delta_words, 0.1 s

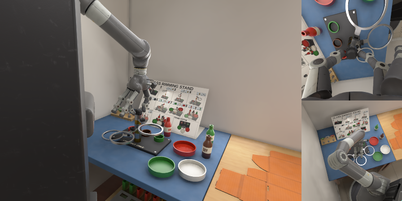R -45 310 871, 0 100 0, -72 0 -70, 42, tips 0 -33 176, 30 122 159, 0 32 178, -30 123 158. Base. Camera 499, 1 29 96, 100 -5 0

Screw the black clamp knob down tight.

R right 1 up 1 ccw 28 open 1t500500500i500502498m500500500r500501499 B500500500
